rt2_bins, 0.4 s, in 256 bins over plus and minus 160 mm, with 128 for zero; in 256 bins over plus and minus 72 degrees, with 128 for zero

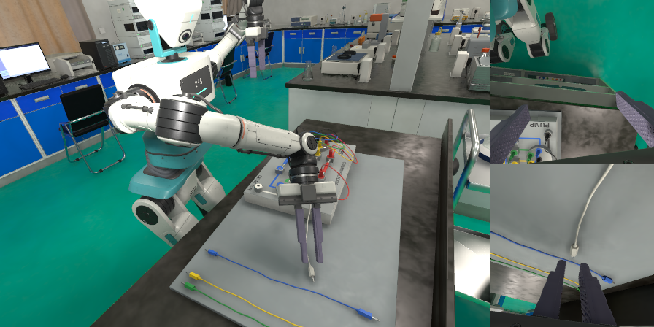R 565 -372 57, 20 -66 -73, 96 29 0, 21. L 261 320 306, 0 0 -100, 0 100 0, 128. Base. Camera 583 -778 558, -31 79 -52, 95 31 -8

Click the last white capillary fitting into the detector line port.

0 128 128 106 128 128 127 214 128 128 128 128 128 128 0 128 128 128
